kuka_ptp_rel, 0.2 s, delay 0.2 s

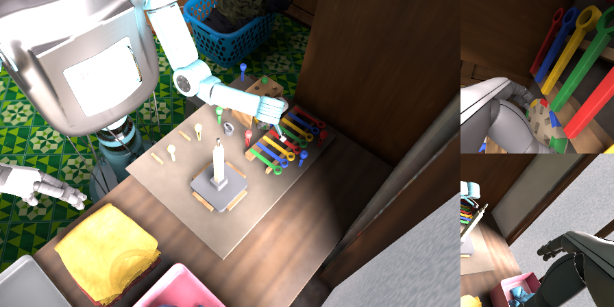R joints 58 86 -33 124 101 -50 -3, 447 -282 353, 26 22 -94, 72 61 34, 96, tips 15 -12 123, 21 106 124, 4 106 125. L joints 37 -5 14 76 -56 -114 60, 438 373 31, -38 -4 -93, 11 -99 0, 81, tips 15 0 125, 21 -95 125, 4 -96 125. Torso joints 320. Base. Camera 879 -238 991, -37 37 -85, 68 73 2

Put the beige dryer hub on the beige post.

R: PTP_REL {A1 -0.17, A2 0.06, A3 -0.12, A4 -0.01, A5 -0.01, A6 0.22, A7 -0.12}
L: PTP_REL {A1 0.99, A2 -0.82, A3 1.72, A4 -0.11, A5 -2.79, A6 -0.26, A7 -2.64}
L: GRIP(65.8)
SET_torso({t1 0.9})
